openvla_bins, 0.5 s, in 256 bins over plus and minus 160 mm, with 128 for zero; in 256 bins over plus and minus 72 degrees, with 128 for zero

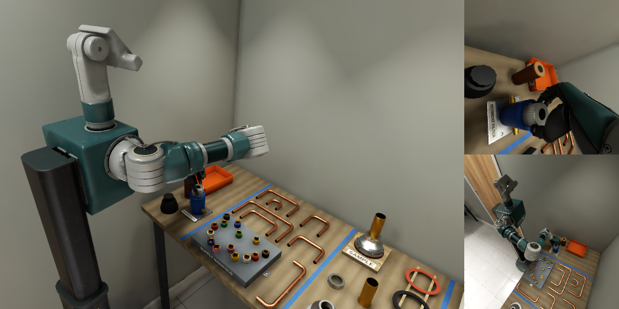R -154 147 1283, 26 86 43, 1 -45 89, 44, tips 14 15 124, 24 73 125, 5 73 126, -10 43 55, -22 42 51. Base. Camera 1711, 5 -88 -47

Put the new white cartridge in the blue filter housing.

129 116 122 128 128 129 162 128 121 128 128 139 128 129 139 128 128 128 129 128 127 128 128 128 128
